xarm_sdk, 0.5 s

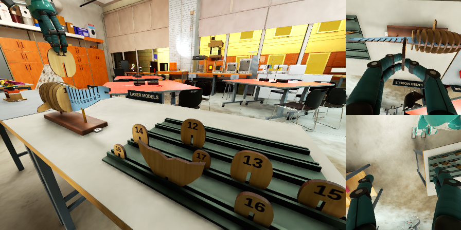R 291 -328 1333, 0 0 -100, 0 100 0, 126, tips 0 -75 146, 12 74 147, -12 74 147. L 291 693 1132, 15 -6 -99, -17 98 -9, 0, tips 0 9 145, 12 -8 146, -12 -8 146. Base. Head 41 20. Camera 178 62 1065, 71 62 -34, 66 -75 0
right.set_servo_cartesian([291.3, -328.3, 1332.8, -179.9, 0.3, 180.0])
right.set_gripper_position(850)
right.move_thumb(0.0, -74.9, 145.6)
right.move_index(11.5, 73.6, 146.7)
right.move_middle(-11.5, 73.6, 146.7)
left.set_servo_cartesian([291.5, 693.2, 1131.8, -175.1, 8.0, -169.2])
left.set_gripper_position(0)
left.move_thumb(0.0, 8.6, 144.9)
left.move_index(11.5, -8.3, 146.4)
left.move_middle(-11.5, -7.9, 146.4)
base.move(0.0, 0.0, 0.0)
head.move(41.2, 20.0)

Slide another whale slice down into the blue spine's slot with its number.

right.set_servo_cartesian([291.5, -328.7, 1332.6, -179.9, 0.3, 180.0])
left.set_servo_cartesian([292.1, 694.5, 1111.6, -175.6, 8.2, -169.2])
left.move_thumb(0.0, -15.4, 130.0)
left.move_index(11.5, 11.0, 136.1)
left.move_middle(-11.5, 12.5, 135.9)
base.move(0.0, 0.1, 0.0)
head.move(41.1, 20.0)
